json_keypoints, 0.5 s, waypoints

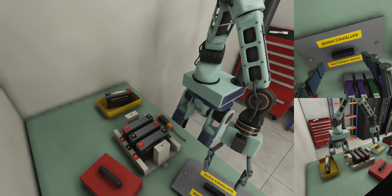R 383 392 95, 35 11 -93, -32 95 -1, 92. Base. Camera 747 485 636, -44 -66 -61, -83 55 0
{"arm": {"points": [340.9, 378.8, 206.6, 400.8, 338.9, 95.5, 365.4, 445.1, 94.6]}, "base": [0.0, 0.0, 0.000]}

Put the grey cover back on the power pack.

{"arm": {"points": [359.9, 387.5, 150.7, 420.6, 347.1, 40.2, 386.2, 453.7, 39.0]}, "base": [-0.1, 0.0, 0.000]}
